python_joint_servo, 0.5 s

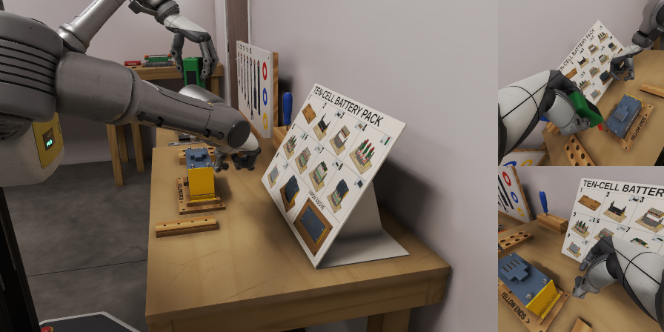R joints 91 87 -103 114 -67 21 -156, 545 -201 116, -13 49 -86, 97 26 0, 5, tips 17 35 122, 18 66 124, 7 46 80, -11 43 71. L joints 127 56 -90 111 -83 62 -120, 491 -11 301, 1 0 -100, -90 43 -1, 36, tips 14 -24 134, 25 -76 135, 7 -76 135, -11 -71 131. Torso joints 639. Base. Camera 419 -1038 448, 18 91 -36, 98 -21 -2
right.servo_j([1.588, 1.523, -1.805, 1.998, -1.161, 0.374, -2.716])
right.gripper.move(0.005)
right.move_thumb(0.017, 0.035, 0.122)
right.move_index(0.018, 0.066, 0.124)
right.move_middle(0.007, 0.046, 0.080)
right.move_ring(-0.011, 0.043, 0.071)
left.servo_j([2.213, 0.973, -1.571, 1.937, -1.446, 1.078, -2.088])
left.gripper.move(0.036)
left.move_thumb(0.014, -0.024, 0.134)
left.move_index(0.025, -0.076, 0.135)
left.move_middle(0.007, -0.076, 0.135)
left.move_ring(-0.011, -0.071, 0.131)
torso.move(0.639)
base.move(0.000, 0.000, 0.000)

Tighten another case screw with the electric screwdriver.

right.move_middle(0.007, 0.047, 0.080)
left.servo_j([2.202, 1.003, -1.535, 2.000, -1.424, 1.058, -2.123])
left.gripper.move(0.021)
left.move_thumb(0.013, -0.056, 0.124)
left.move_index(0.023, -0.056, 0.130)
left.move_middle(0.006, -0.065, 0.132)
left.move_ring(-0.011, -0.069, 0.131)
